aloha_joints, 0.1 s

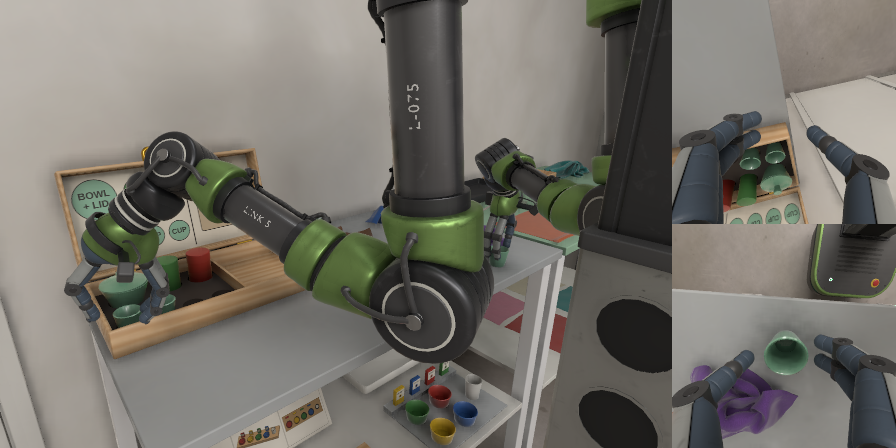R joints 27 -22 122 -32 -76 -125, 308 -399 896, 0 0 -100, -16 99 0, 65, tips 0 -42 145, 12 41 147, -12 41 147. L joints 22 -14 127 -33 -73 -126, 407 421 983, 24 12 -96, 25 95 18, 50, tips 0 34 145, 12 -32 147, -12 -33 147. Torso joints 718. Base. Camera -204 505 1290, 75 -58 -32, -62 -79 -1
[0.392, -0.241, 2.212, -0.579, -1.272, -2.192, 0.39, 0.000, 0.034, 0.145, 0.012, -0.032, 0.147, -0.012, -0.033, 0.147, 0.467, -0.376, 2.121, -0.563, -1.326, -2.182, 0.52, 0.000, -0.042, 0.145, 0.012, 0.041, 0.147, -0.012, 0.041, 0.147, 0.718, 0.000, 0.000, 0.000]

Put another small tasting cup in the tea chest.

[0.392, -0.241, 2.212, -0.579, -1.272, -2.192, 0.39, 0.000, 0.034, 0.145, 0.012, -0.033, 0.147, -0.012, -0.033, 0.147, 0.467, -0.378, 2.113, -0.561, -1.313, -2.185, 0.52, 0.000, -0.042, 0.145, 0.012, 0.041, 0.147, -0.012, 0.041, 0.147, 0.718, 0.000, 0.000, 0.000]
